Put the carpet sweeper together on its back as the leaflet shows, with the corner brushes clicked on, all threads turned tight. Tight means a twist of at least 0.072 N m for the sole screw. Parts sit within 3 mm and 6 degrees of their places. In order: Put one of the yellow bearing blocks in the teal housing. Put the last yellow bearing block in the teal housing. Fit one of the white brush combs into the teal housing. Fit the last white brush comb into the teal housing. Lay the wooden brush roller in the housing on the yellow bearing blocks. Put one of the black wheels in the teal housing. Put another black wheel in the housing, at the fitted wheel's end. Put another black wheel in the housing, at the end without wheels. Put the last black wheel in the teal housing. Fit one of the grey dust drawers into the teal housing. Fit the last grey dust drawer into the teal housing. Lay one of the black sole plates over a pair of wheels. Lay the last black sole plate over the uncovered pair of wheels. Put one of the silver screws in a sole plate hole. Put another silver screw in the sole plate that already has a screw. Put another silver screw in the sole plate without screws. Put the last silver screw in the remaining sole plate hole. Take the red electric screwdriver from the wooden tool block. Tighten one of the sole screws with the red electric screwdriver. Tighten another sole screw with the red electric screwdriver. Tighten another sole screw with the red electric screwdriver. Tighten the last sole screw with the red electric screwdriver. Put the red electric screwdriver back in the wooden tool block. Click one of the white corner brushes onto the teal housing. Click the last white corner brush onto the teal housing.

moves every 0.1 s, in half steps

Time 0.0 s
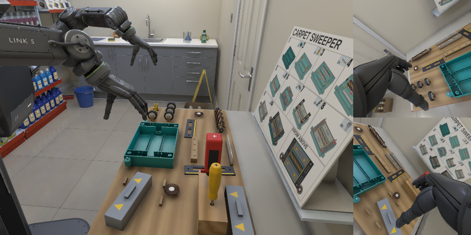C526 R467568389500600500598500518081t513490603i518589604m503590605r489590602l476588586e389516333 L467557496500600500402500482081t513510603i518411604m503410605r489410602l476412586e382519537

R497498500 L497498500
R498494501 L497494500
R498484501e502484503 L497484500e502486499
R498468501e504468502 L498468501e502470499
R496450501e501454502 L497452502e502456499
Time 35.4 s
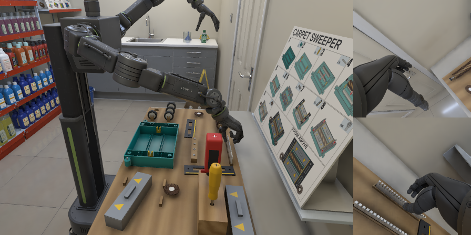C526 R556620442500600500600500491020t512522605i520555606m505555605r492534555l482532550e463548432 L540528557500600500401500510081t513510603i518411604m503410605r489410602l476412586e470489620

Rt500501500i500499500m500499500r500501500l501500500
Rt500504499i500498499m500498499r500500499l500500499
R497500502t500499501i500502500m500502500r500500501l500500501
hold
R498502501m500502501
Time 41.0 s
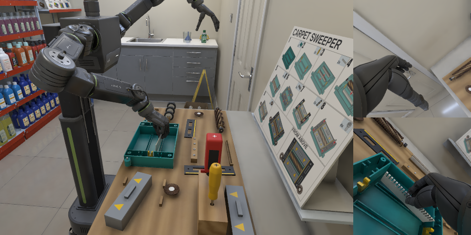C526 R487621452501600500600499494000t513534605i520546605m506544606r491535548l482535544e416542405 L540528557500600500401500510081t513510603i518411604m503410605r489410602l476412586e470489620

R497498500497476492500
R497500500498486494500
R497508500
R498518501
R498522504
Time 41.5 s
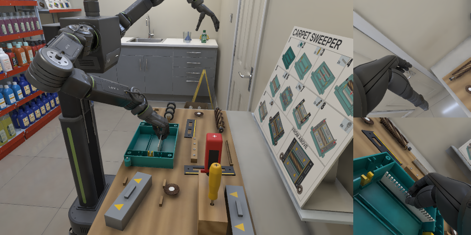C526 R487623452505600499600495503000t513534605i520546605m506544606r491535548l482535544e415542405 L540528557500600500401500510081t513510603i518411604m503410605r489410602l476412586e470489620

R500520503
R497516502
R498514501
hold
R498502501
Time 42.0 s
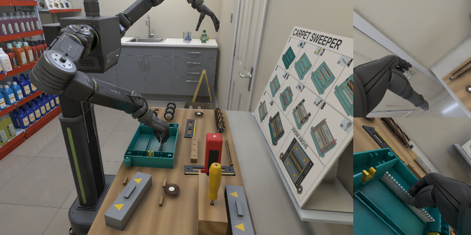C526 R487626452505600499600495503000t513534605i520546605m506544606r491535548l482535544e416544405 L540528557500600500401500510081t513510603i518411604m503410605r489410602l476412586e470489620

hold
hold
Rt499504499i500498500m500498499
Rt501500500i500499500m500499500
Rt500499500i500501500m500501500
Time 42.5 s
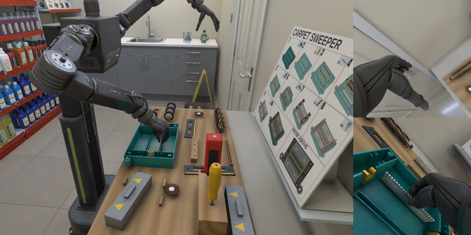C526 R487626452505600499600495503000t513533605i520546606m506545606r491535548l482535544e416544405 L540528557500600500401500510081t513510603i518411604m503410605r489410602l476412586e470489620

Rt500499500i500502500m500502500
Rt500498500i500503500m500503500
Rt500497500i500503500m500503500
Rt499494500i500506500m500507500r500499502l500500501
Rt499495499i500504500m500506499r500499504l500500502
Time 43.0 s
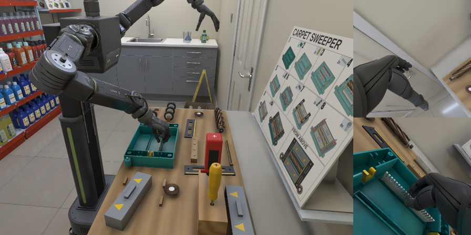C526 R487626452505600499600495503011t513528605i520552606m506551606r491535549l482535545e416544406 L540528557500600500401500510081t513510603i518411604m503410605r489410602l476412586e470489620

Ri500502500r500499503l500498504
Rl500499503
Rm499500500r500500502
Rl501500501
Rl501500501
Rr500500502
R500488503l500500501
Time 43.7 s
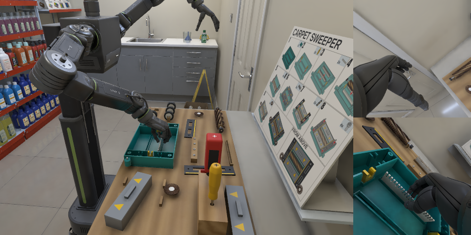C526 R487626452505600499600496503014t513526604i520553606m505553605r491534554l482534549e416544406 L540528557500600500401500510081t513510603i518411604m503410605r489410602l476412586e470489620

R500472503r500500502
R503446500
R510420497
R535418497500502500500
R567442494500504503500e540488504
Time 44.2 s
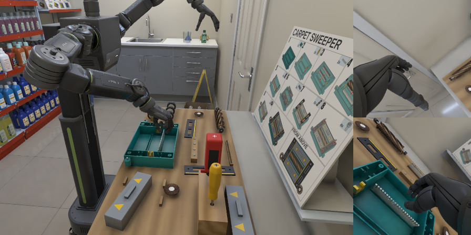C526 R491613451505600499600496502014t513526604i520553606m505553605r491534555l482533549e413540405 L540528557500600500401500510081t513510603i518411604m503410605r489410602l476412586e470489620

R597474488501506504500e574496511
R613498486500508503500
R617512486501508502500
R617518486501508502500
R616518487501508502500
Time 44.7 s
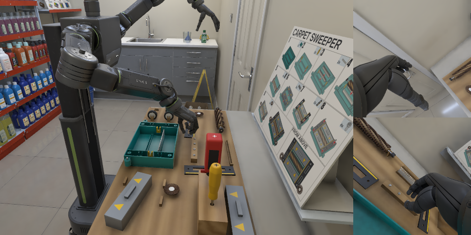C526 R516614447501600500600499497014t513526604i520553606m505553605r491534555l482533549e431541409 L541528557500600500401500510081t513510603i518411604m503410605r489410602l476412586e470489620

R616518487500508500500
R611520487500508500500e592514550
R603518486500508500500e586508552
R584514490
R560508492499504498500
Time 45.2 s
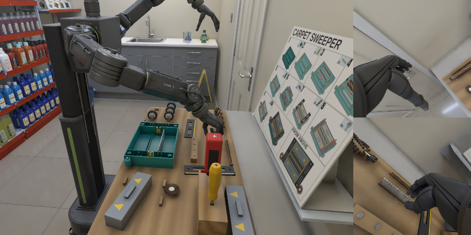C526 R539618445499600501600501492014t513526604i520553606m505553605r491534555l482533549e450543419 L541528557500600500401500510081t513510603i518411604m503410605r489410602l476412586e470489620

R534506496
hold
R502500499499502498500
hold
R498500501
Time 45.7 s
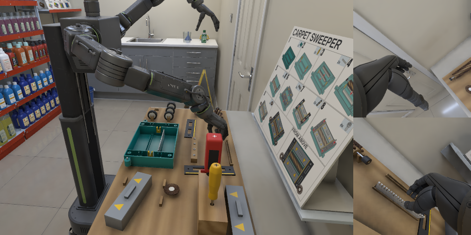C526 R542618444500600500600500490014t513526604i520553606m505553605r491534555l482533549e453544421 L540528557500600500401500510081t513510603i518411604m503410605r489410602l476412586e470489620

hold
R498506501t500498500i500502500m500502500
R498520501
R498532501497500500500
R498540501
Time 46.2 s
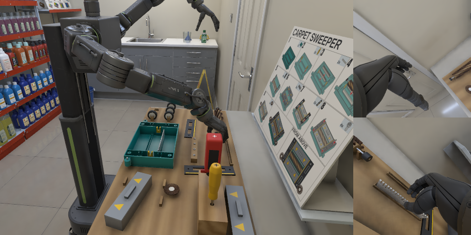C526 R542623444500600500600500491018t512524604i520554606m505555605r491534555l482533549e454546422 L540528557500600500401500510081t513510603i518411604m503410605r489410602l476412586e470489620

R498536501
R498528501
R497516502
hold
hold
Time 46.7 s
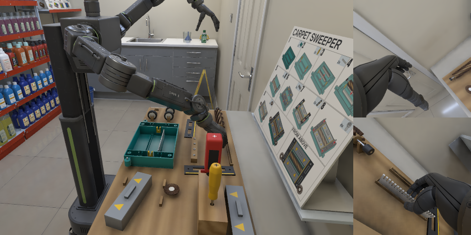C526 R542628444500600499600500490018t512524604i520554606m505555605r491534555l482533549e455549424 L540528557500600500401500510081t513510603i518411604m503410605r489410602l476412586e470489620

hold
Rt500502500i500497500m500497500l501499501
Rt500504500i500494500m500495500
Rm500495500
Rt500504501i500494500m500495500
Rt500504501i500494500m500495500
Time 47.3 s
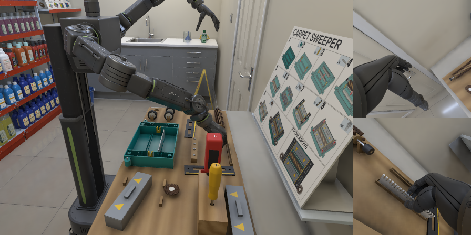C526 R542628444500600499600500490009t513528604i520549606m505549606r491534555l482533550e455549424 L540528557500600500401500510081t513510603i518411604m503410605r489410602l476412586e470489620

Rt500504500i500494500m500495500
Rt500506500i500495500m500494500
Rt500507499
Rt500503499i499496499m500499499
Rt501508497i499495498m500498498r500500499l500500498
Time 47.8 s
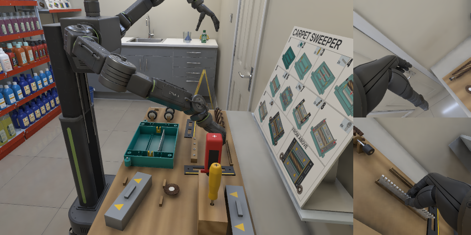C526 R542627444500600499600500490000t512531605i520543606m505544606r491534555l482533550e455549424 L540528557500600500401500510081t513510603i518411604m503410605r489410602l476412586e470489620

R498496501t501509496m500497497r500500497
R497476502t501511497i499494498m500496498l501500498
R492454503t501510497l501500498
R467434506i498493498r500500498
R438428509e449460455
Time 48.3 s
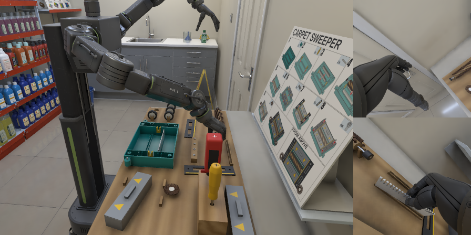C526 R541621444500600499600500490000t513532605i521542606m505544605r491534552l483533547e453546421 L541528557500600500401500510081t513510603i518411604m503410605r489410602l476412586e470489620

R403440512r500500498l500500498e431466448
R380460514e415472445
R368472518i498495498r500500498
R365478520
R365478520r500501498l500501499
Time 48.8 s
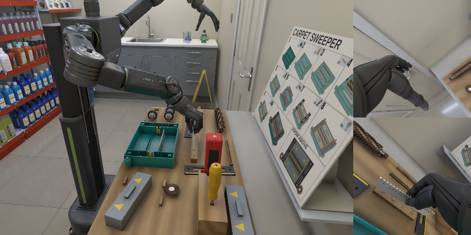C526 R516612447501600499600499490000t512532605i521542606m505544605r492534550l482533545e434540410 L540528557500600500401500510081t513510603i518411604m503410605r489410602l476412586e470489620

R365480520
R363478518
R363480518
R365490520
R373504519
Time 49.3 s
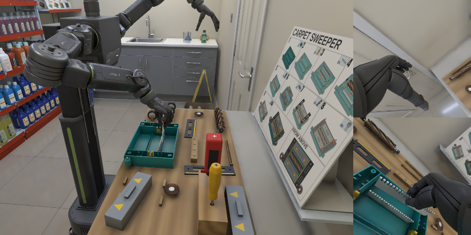C526 R487607451501600499600499490000t512532605i521542606m505544605r492535549l482534545e411538404 L540528557500600500401500510081t513510603i518411604m503410605r489410602l476412586e470489620

R404540514
R440572508
R470578506
R488560504
R494532502
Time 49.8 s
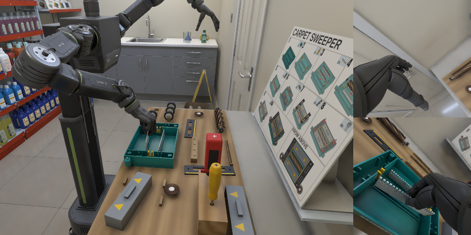C526 R474620453500600499600500490000t512532605i521542606m505544605r492535549l482534545e407540404 L541528557500600500401500510081t513510603i518411604m503410605r489410602l476412586e470489620

Rt503510497m499495498r500501499l500501499
hold
hold
hold
hold
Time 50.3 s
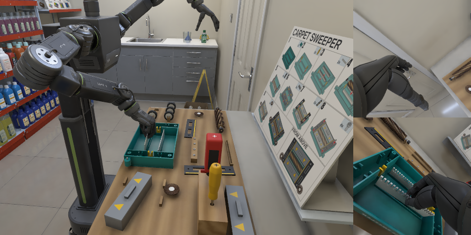C526 R473621453500600499600500490000t513532605i521542606m505544606r492535548l482535544e408540404 L540528557500600500401500510081t513510603i518411604m503410605r489410602l476412586e470489620

hold
R501498502499508498500
R504498502497514495500
R504498502497514495500
R501500502
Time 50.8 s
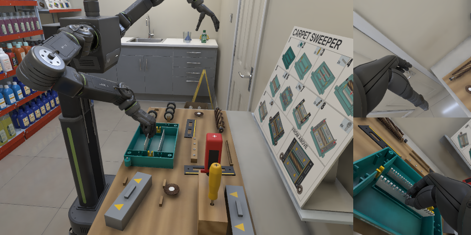C526 R474621453502600498599498484000t513532605i521543606m505544606r492535548l482535544e410541405 L540528557500600500401500510081t513510603i518411604m503410605r489410602l476412586e470489620

R498508501
R497518502
R497522502
R498522501e521504502
R498518501e518502502
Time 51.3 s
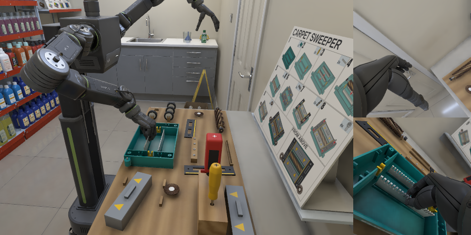C526 R474625453502600498599498483000t513532605i521542606m505544606r492535548l482535544e412543405 L540528557500600500401500510081t513510603i518411604m503410605r489410602l476412586e470489620

R498514501
hold
hold
hold
hold
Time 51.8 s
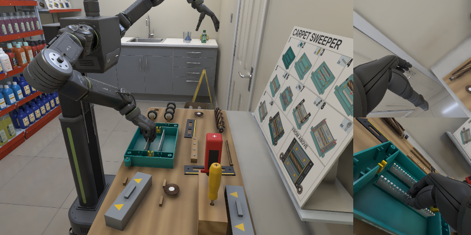C526 R474627453502600498599497483000t513532605i521542606m505544606r492535548l482535544e414543405 L540528557500600500401500510081t513510603i518411604m503410605r489410602l476412586e470489620

hold
R498500501t501508497i498496498m500497498
Rt500503499i499499499m500499499
Rt500499500i500501500m500501500
Rt500499500m500501500
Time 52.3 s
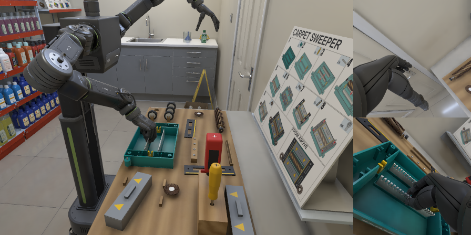C526 R474627453502600498599497483000t512531605i521543605m505545605r492535548l482535544e414543405 L540528557500600500401500510081t513510603i518411604m503410605r489410602l476412586e470489620

Rt500498500i500502500m500502500
Rt501498500i500502500m500503500
Rt501495500i500507500m500506500r500500501l500500501
Rt500494500i500509500m500507500l501498502
Rt500496500r500499505l501498503
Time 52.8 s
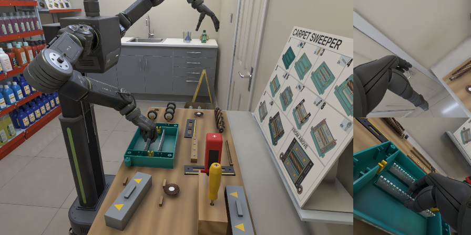C526 R474627453502600498599497483014t513525605i521551605m505552605r492535549l482534545e414543405 L540528557500600500401500510081t513510603i518411604m503410605r489410602l476412586e470489620

Rt500499500i499504500l500499502
Rl500500502
Rr500500502
Rr500500502l500500501
R497498502m501500500l500500501
R496494501l500500501
R496478501r500500501l500500501
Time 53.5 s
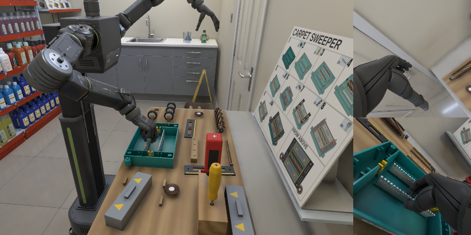C526 R474627453502600498599497483016t513525605i520553605m505553605r492534554l482533548e413543405 L540528557500600500401500510081t513510603i518411604m503410605r489410602l476412586e470489620

R498454501l500500501
R505424507r500499501l500500501
R514400512l501500501
R535398529500498500500
R560412546501496502500
